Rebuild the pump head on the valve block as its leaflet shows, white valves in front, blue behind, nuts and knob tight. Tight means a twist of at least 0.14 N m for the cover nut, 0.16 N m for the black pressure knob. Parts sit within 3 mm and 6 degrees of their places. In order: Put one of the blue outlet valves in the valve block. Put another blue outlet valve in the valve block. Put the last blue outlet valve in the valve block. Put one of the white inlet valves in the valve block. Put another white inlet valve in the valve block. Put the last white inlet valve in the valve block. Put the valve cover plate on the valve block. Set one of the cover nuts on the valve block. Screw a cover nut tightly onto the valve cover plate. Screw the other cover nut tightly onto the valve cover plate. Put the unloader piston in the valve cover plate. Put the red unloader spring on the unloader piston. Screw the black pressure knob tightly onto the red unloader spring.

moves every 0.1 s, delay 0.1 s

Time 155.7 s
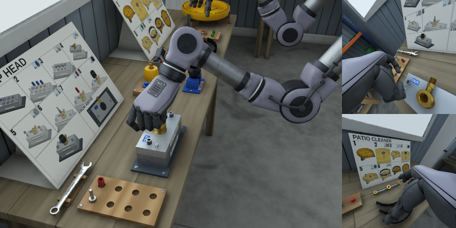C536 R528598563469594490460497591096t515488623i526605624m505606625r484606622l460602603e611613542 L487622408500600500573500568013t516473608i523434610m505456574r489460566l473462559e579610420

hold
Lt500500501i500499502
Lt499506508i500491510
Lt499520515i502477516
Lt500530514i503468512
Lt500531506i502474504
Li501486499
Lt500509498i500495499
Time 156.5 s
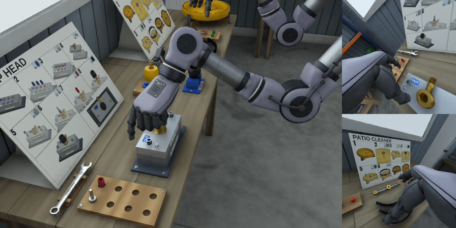C536 R528598563469594490460497591096t515488623i526605624m505606625r484606622l460602603e611613542 L487622408500600500574500568060t515503625i525400626m505456574r489460566l473462559e579610420

hold
hold
L499502500500502500500t500493501i499503501
L499505500500503500500t500489501i499507501
L499507500500504500500t500487501i499510501
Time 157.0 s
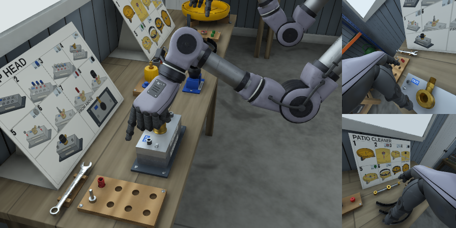C536 R528598563469594490460497591096t515488623i526605624m505606625r484606622l460602603e611613542 L487622408500600500574500567069t515510623i526396625m505456574r489460566l473462559e579610420

L499507501500504500500t500489500i499510500
L499507501500504500500t500489500i499509499
L499506501500504500500t500489500i499509500
L499506500500503500500t500489500i499510500
L499506500500502500500t500489500i499511500
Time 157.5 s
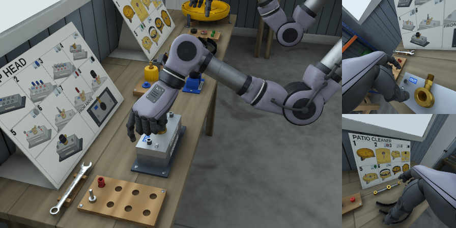C536 R528598563469594490460497591096t515488623i526605624m505606625r484606622l460602603e611613542 L486626408500600500579500561041t515491624i524412626m505456574r489460566l473462559e580611419

L499504501t500490500i499511500
L499502501500501500500t500492500i499511500
L500500500t500493500i499510500
Lt500499500i499505500
Lt500498500i500504500
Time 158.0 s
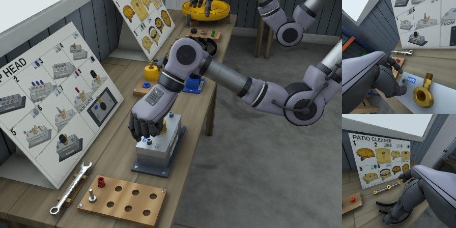C536 R528598563469594490460497591096t515488623i526605624m505606625r484606622l460602603e611613542 L486628409500600500580500560019t515477624i523430626m505456574r489460566l473462559e581611418

Lt500498499i499504499
L500502500t500501500i500502500
L500507500t500498500i500504500
L500510500500499500500t500497500i500504500
L500508500t500496500i499505500
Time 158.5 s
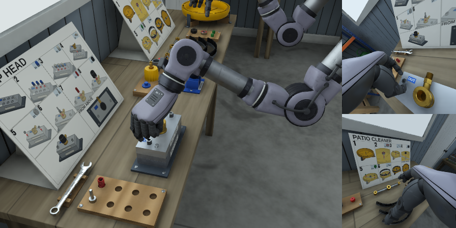C536 R528598563469594490460497591096t515488623i526605624m505606625r484606622l460602603e611613542 L486629408500600500580500560015t515475624i522435626m505456574r489460566l473462559e581611418

L500504500t500496500i500505500
L500502500t500496500i500505500
Lt500496500i500506500
Lt500496500i500506500
Lt500496500i500506500
